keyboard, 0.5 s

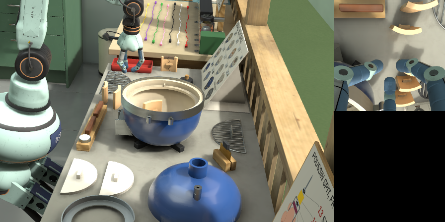R -106 706 1714, -6 99 11, 58 -5 81, 22, tips 0 -19 147, 17 10 147, -16 10 146. Base. Camera 901, 3 46 89, 100 -6 0

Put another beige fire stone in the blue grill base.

> a59 f51 w65 k5 e36 x1
